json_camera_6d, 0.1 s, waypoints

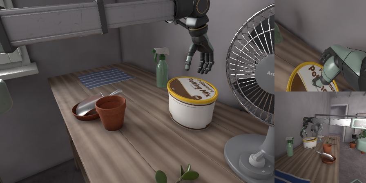R 228 -90 716, -23 95 23, 82 6 57, 63, tips 15 8 125, 21 86 125, 4 85 126, -13 86 121. Camera 390, -6 -91 -41
{"arm": {"position": [0.228, -0.090, 0.716], "rotation": [-0.523, -0.315, 0.792, 0.822, 0.061, 0.567], "gripper": 0.063, "thumb": [0.015, 0.008, 0.125], "index": [0.021, 0.086, 0.125], "middle": [0.004, 0.085, 0.126], "ring": [-0.013, 0.086, 0.121]}}

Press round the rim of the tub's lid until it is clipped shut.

{"arm": {"position": [0.226, -0.087, 0.709], "rotation": [-0.508, -0.318, 0.801, 0.838, 0.033, 0.544], "gripper": 0.054, "thumb": [0.015, 0.012, 0.125], "index": [0.021, 0.080, 0.125], "middle": [0.004, 0.080, 0.125], "ring": [-0.013, 0.081, 0.121]}}
